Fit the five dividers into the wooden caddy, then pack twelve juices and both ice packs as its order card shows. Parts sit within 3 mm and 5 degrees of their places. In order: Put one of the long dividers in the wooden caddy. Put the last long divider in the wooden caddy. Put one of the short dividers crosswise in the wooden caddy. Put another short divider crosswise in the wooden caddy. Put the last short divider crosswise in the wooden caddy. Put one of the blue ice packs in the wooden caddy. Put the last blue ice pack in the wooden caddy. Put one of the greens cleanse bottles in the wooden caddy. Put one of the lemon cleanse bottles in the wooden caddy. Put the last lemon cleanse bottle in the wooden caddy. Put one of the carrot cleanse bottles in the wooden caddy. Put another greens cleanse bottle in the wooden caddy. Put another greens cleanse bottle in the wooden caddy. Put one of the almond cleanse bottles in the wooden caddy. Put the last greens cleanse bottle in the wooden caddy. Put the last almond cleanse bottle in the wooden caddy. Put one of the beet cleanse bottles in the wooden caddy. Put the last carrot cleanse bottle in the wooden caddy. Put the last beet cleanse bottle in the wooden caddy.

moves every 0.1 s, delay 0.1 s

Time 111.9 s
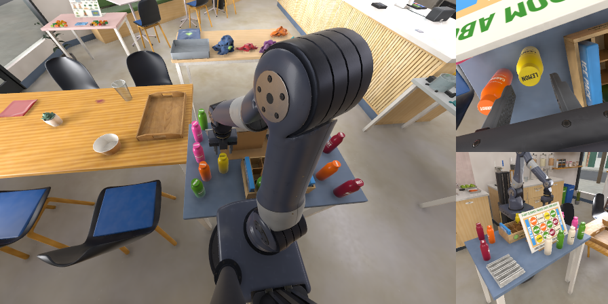C558 R496646343500600499600500507052e524528291 E494557

R498525500
R500523500
R501517500
R501510500
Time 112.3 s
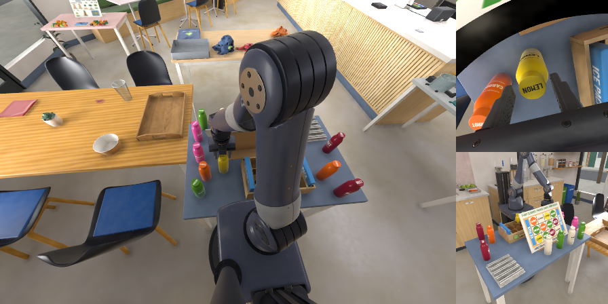C558 R495657343501600499600499507052e519532299 E494557

R501505499
hold
hold
hold
R501499500500500500460
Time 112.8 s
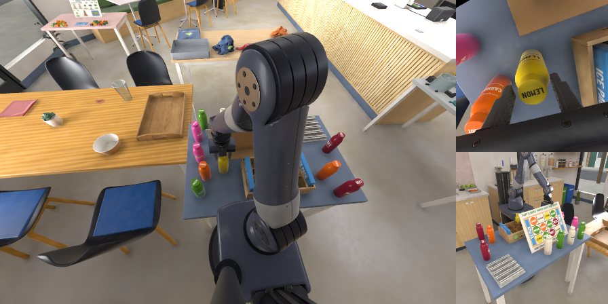C558 R495659343501600499600500507052e519532300 E494557

R501499500500500500460
R501500500500500500460
R501500500500500500460
hold
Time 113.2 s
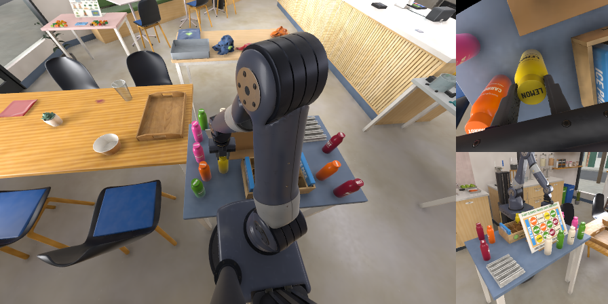C558 R495659343501600499600500507035e519532300 E494557

hold
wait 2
R500489499
R501476499
R503461500
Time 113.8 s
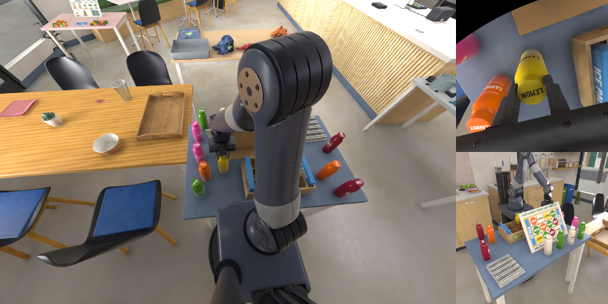C558 R495656342501600499600499507035e519532298 E494557

R507451501
R518450501
R530456501
R541466502
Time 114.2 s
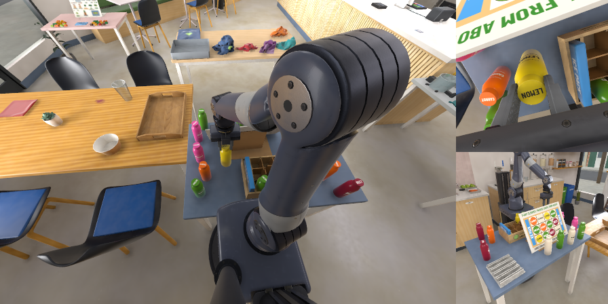C558 R501636343500600499600500507035e528526285 E494557

R547474502
R552482501
R554488501
R555492502
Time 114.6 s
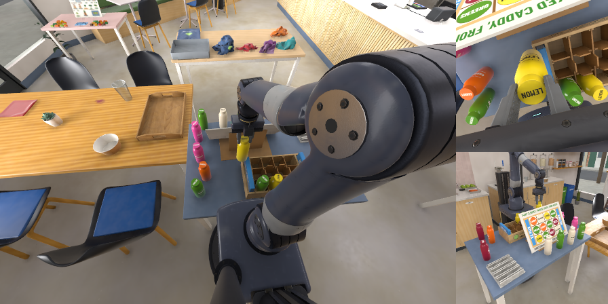C558 R523626344500600499600500507035e535524273 E494557

R556493502
R556493502
R555494502
R556494502
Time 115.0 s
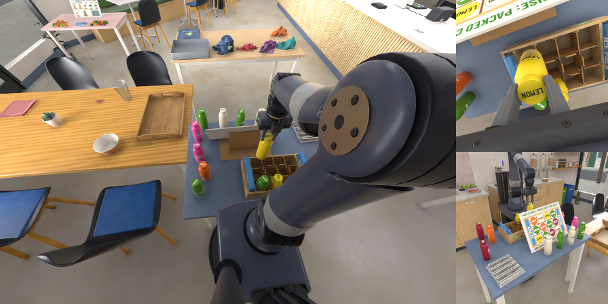C558 R547623345500600499600500507035e537524272 E494557

R555495502
R556496502
R554500502
R550511502
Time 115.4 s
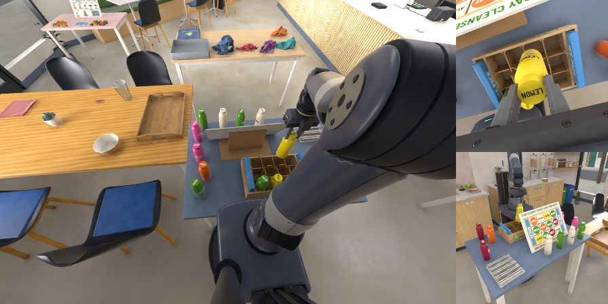C558 R567621345500600499600500507035e540524275 E494557

R543521501
R527524500
R513521500
R503512500
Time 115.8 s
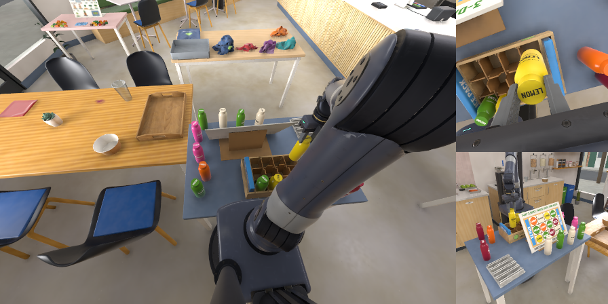C558 R582629346500600499600500507035e546526284 E494557

R500504500
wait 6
R500499500
hold
hold
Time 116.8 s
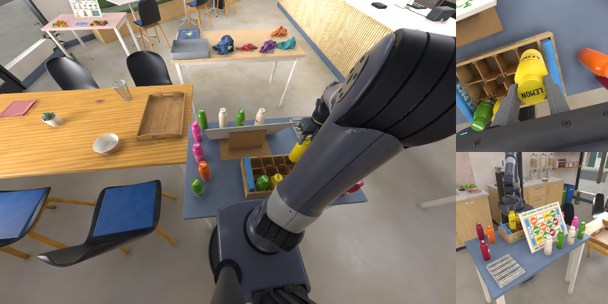C558 R583632346500600499600500507035e548527286 E494557

hold
R498503502
R496508504
R496516503
R498522501
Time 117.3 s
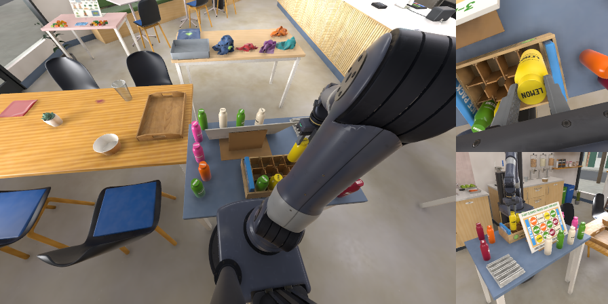C558 R582636347500600499600500507035e549528288 E494557

R500527500
R500527500
R500527499
R500525499
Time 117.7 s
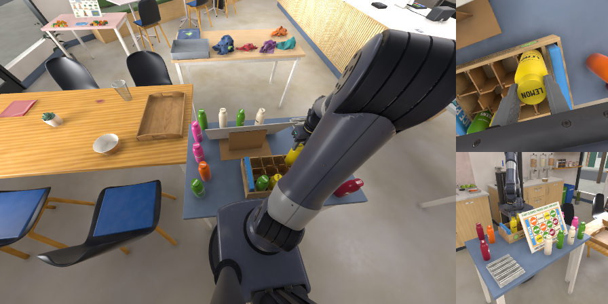C558 R581646348500600499600500507035e552530294 E494557

R500522499
R500517499
R500511499
R500507499500500500514
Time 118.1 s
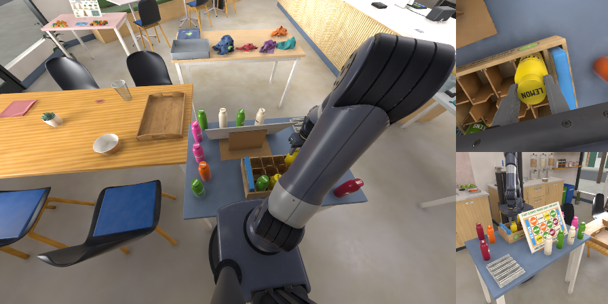C558 R581656347500600499600500507035e555533300 E494557

hold
hold
hold
hold
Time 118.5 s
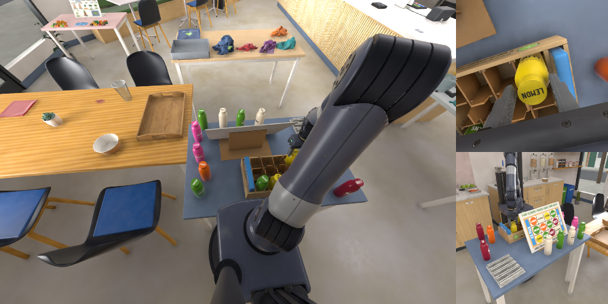C558 R582657347500600499600500507049e556533301 E494557

hold
R500489500
R499478500
R493466499500500500503
R484460497
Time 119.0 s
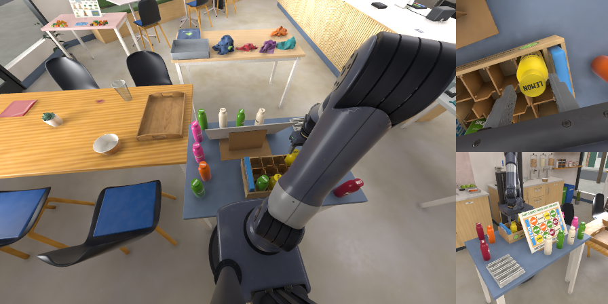C558 R581651347500600499600500507049e554532298 E494557

R470467495
R457480494
R450493493
R447500493
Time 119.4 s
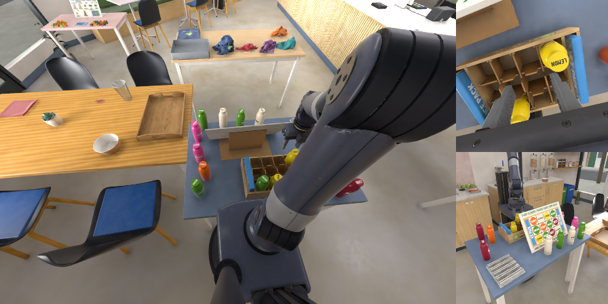C558 R567639346501600499600499507052e545527286 E494557

R447504493
R448505493
R448505492
R448504492
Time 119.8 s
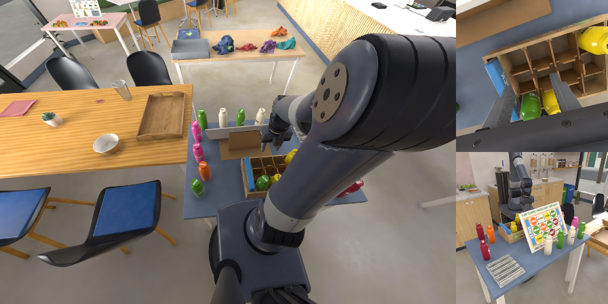C558 R544640342501600499600499507052e538525281 E494557

R448505493
R447505493
R448505492
R448505492
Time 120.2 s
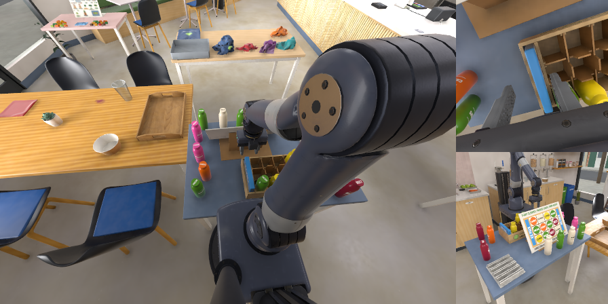C558 R521642339501600499600499507052e534525280 E494557

R448505493
R447505493
R447505493
R448505493
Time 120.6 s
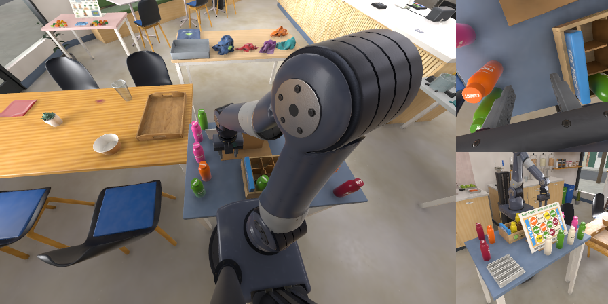C558 R496644335502600499600498507052e526526284 E494557

R449505493
R451505494
R462504495
R475502497
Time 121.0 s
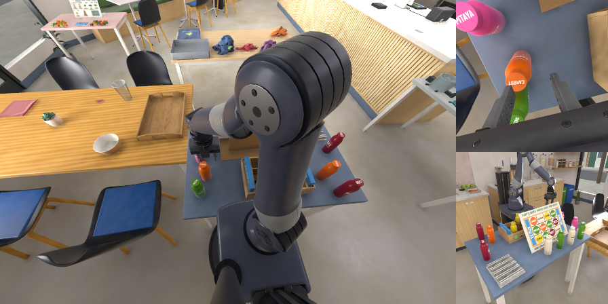C558 R478646333502600499600498507052e519528288 E494557

R488501498
R497501499500500501500
hold
hold
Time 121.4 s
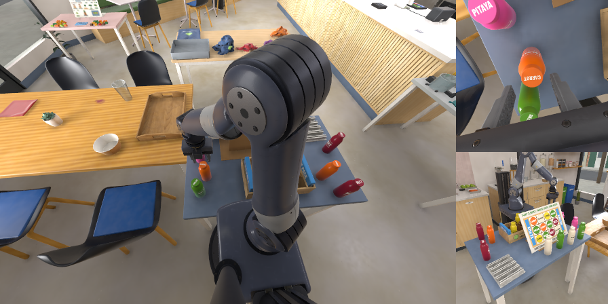C558 R473646332501600499600499507052e515529289 E494557

hold
hold
hold
R502499500
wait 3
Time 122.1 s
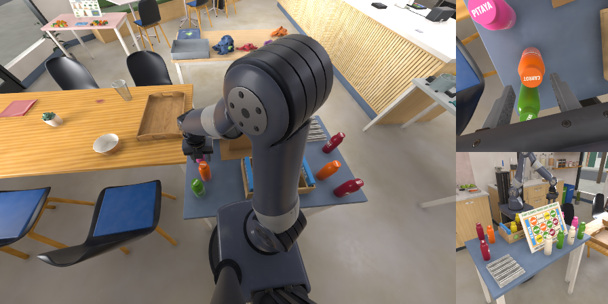C558 R473646332501600499600499507052e515529289 E494557

R500510498
R500520497
R500524498
R501522499
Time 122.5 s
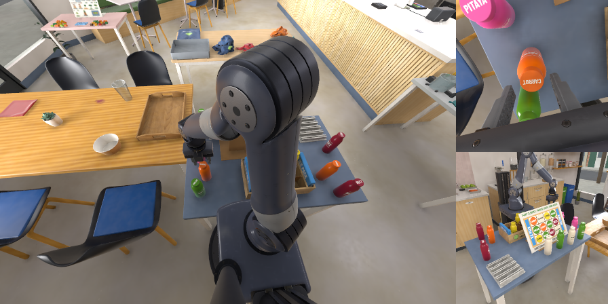C558 R473652331501600499600499507052e513531291 E494557

R501517500
R501510500
R501505500
hold
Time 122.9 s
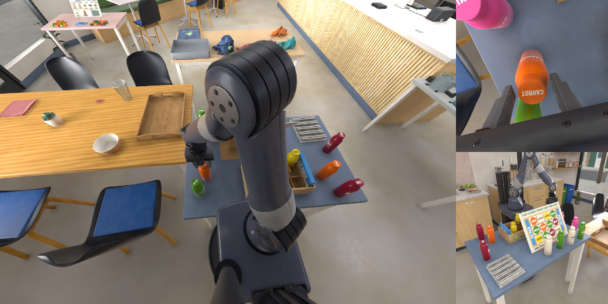C558 R473658331501600499600499507052e509533295 E494557

hold
hold
R501499499500499500460
R501499499500499500460
R501499500500500500460
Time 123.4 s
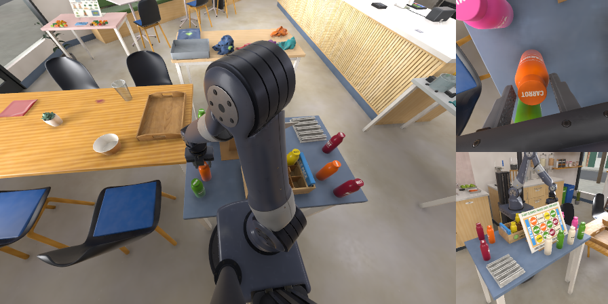C558 R473659331501600499600499508046e509533295 E494557

R501499500500500500463
hold
hold
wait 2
R502488500
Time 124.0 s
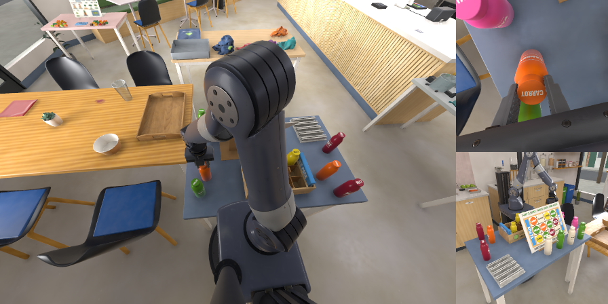C558 R473659331501600499600499508035e509533295 E494557

R504475500
R511462500
R521454500
R533457500
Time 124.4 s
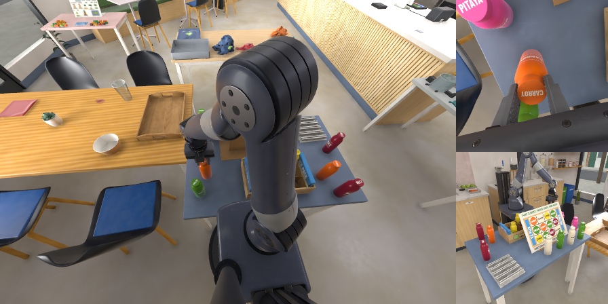C558 R475649331501600499600499508035e515530290 E494557

R542464500
R549472500
R553478500
R554484500
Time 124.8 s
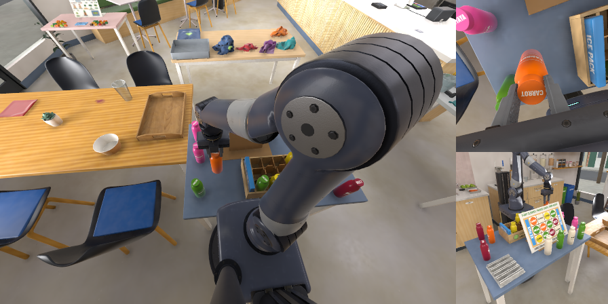C558 R494632332500600499600500508035e533524273 E494557

R555487500
R556488500
R556488500
R556488499
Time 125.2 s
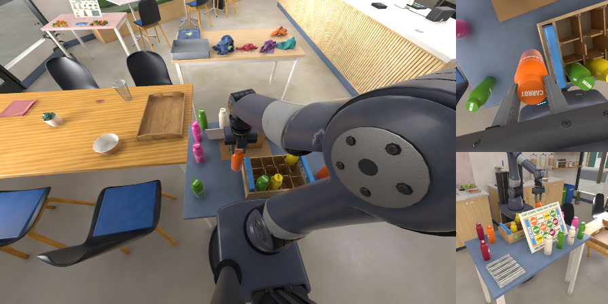C558 R518627332500600499600500508035e537524262 E494557

R556489500
R556489500
R556489501
R556492501
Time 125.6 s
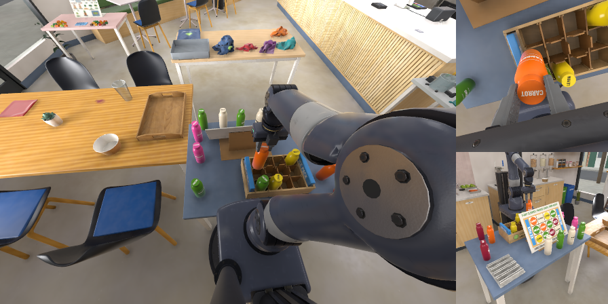C558 R538623331499600499600501508035e536524258 E494557

R556498500
R552510500
R544522500
R528526500
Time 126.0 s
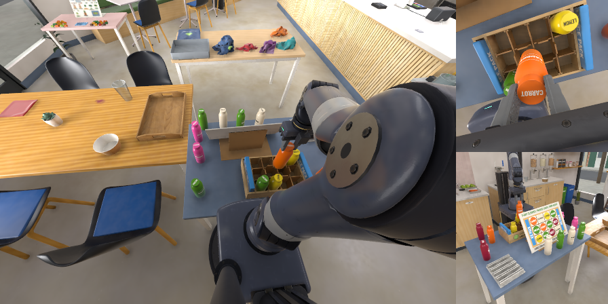C558 R561623331499600499600501508035e535524263 E494557

R513522500
R503513500499500500500
hold
hold
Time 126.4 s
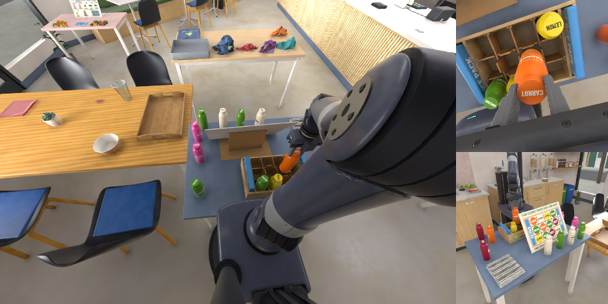C558 R568632331500600499600500508035e538524271 E494557

R501499500
R501500500
R500504499
R499509499
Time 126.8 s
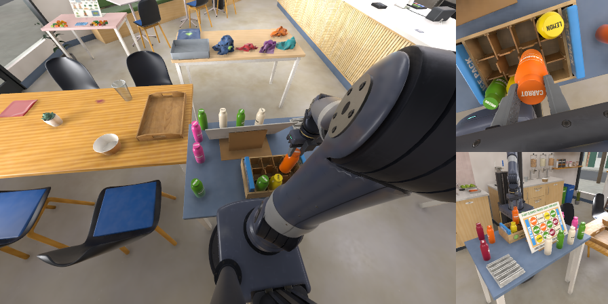C558 R569632332500600499600500508035e539524272 E494557

R500517499
R500523499
R500527499
R500527500
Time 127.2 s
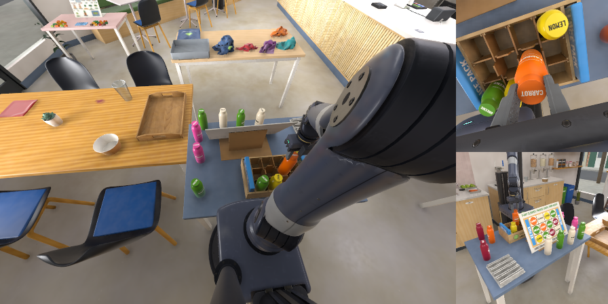C558 R568639331500600498600500508035e541525276 E494557

R500526500
R500524499
R500521499
R500517499
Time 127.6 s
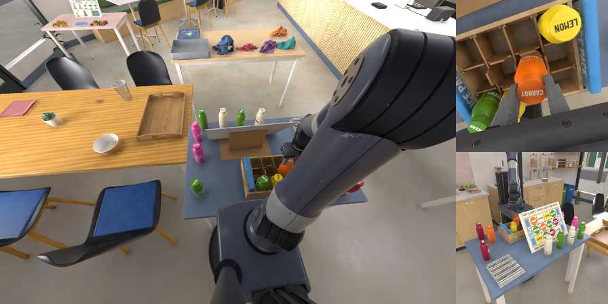C558 R568652331500600498600500508035e547527287 E494557

R500510500
R500506500501500500514
hold
R500501499
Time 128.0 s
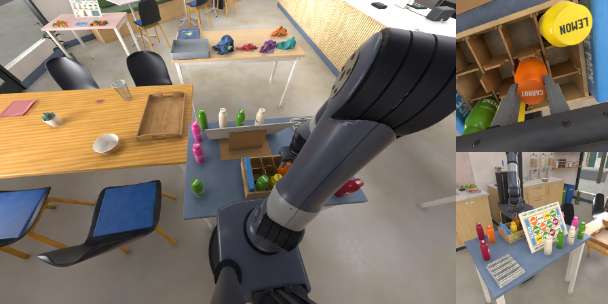C558 R568657331500600499600500508040e548528290 E494557

hold
hold
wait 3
R499499500
hold
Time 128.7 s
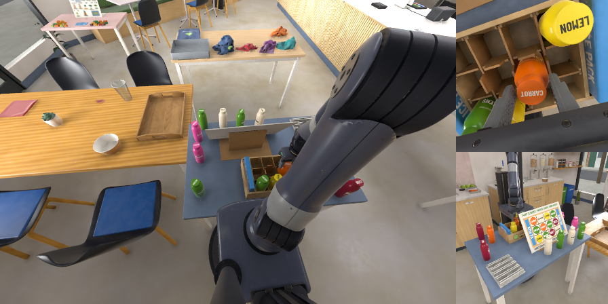C558 R568657331500600499600500508049e548528290 E494557

hold
hold
R500489500500500500503
R499477500
R492465498
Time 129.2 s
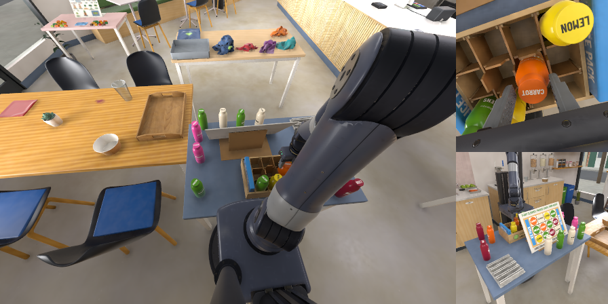C558 R568654331500600499600500508052e546527286 E494557

R482459496
R467467493
R454483491
R448495489
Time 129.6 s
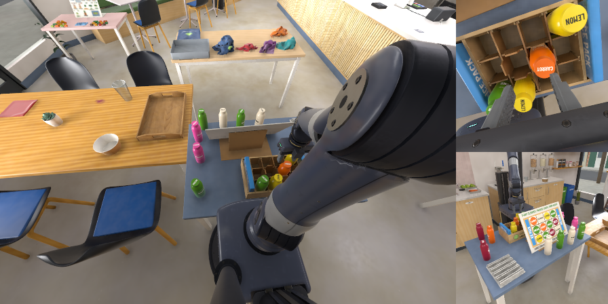C558 R560640330500600500600500508052e539524273 E494557

R447502489
R446505489
R446505489
R446505489
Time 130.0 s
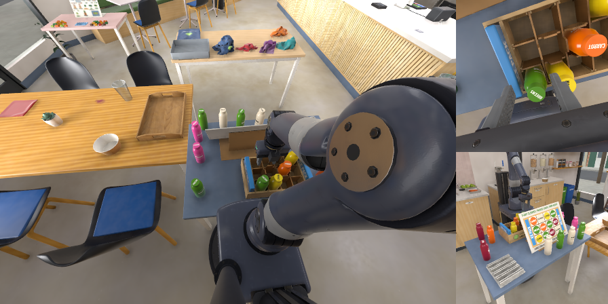C558 R537640325501600499600499508052e536524264 E494557

R445506489
R446506489
R446505489
R446505489
